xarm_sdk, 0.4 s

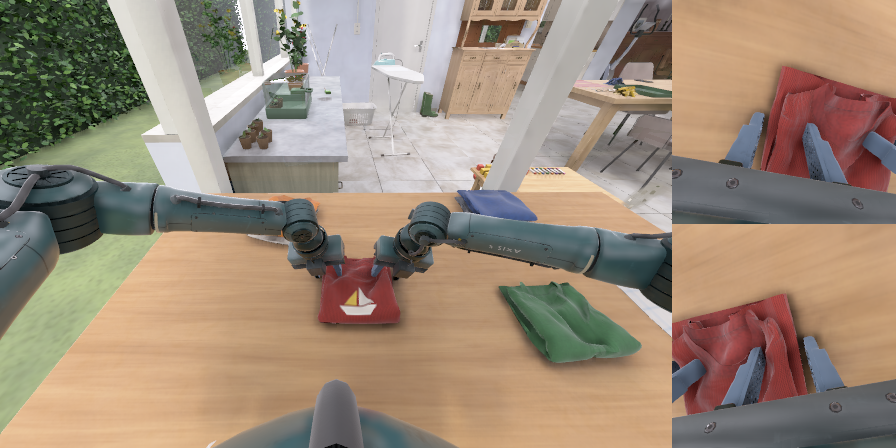R 500 -119 840, 27 20 -94, -3 -98 -21, 43. L 503 20 841, 25 -21 -94, -4 -98 21, 43. Base. Head 0 39. Camera 115 0 1304, 78 0 -63, 0 -100 0
right.set_servo_cartesian([499.8, -119.0, 840.5, -167.3, -15.0, -5.4])
right.set_gripper_position(335)
left.set_servo_cartesian([503.2, 20.1, 840.8, 167.6, -14.7, 0.7])
left.set_gripper_position(336)
base.move(0.0, 0.0, 0.0)
head.move(0.1, 39.1)

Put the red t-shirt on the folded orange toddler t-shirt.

right.set_servo_cartesian([499.8, -116.8, 839.4, -165.4, -14.8, -5.9])
right.set_gripper_position(240)
left.set_servo_cartesian([503.2, 17.5, 840.9, 165.6, -14.7, 1.2])
left.set_gripper_position(248)
base.move(0.1, 0.0, 0.0)
head.move(0.1, 39.2)
